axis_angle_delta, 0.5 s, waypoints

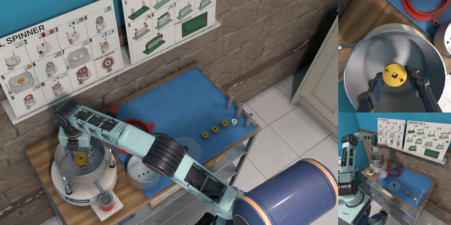R 611 149 177, 0 0 -100, -79 -61 0, 51. Base. Camera -3 525 1445, 32 -48 -82, -78 -62 6

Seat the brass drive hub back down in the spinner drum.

position: 0.0 0.0 1.5; rotation: 0.00 0.00 1.00 18.2; gripper: 4.1
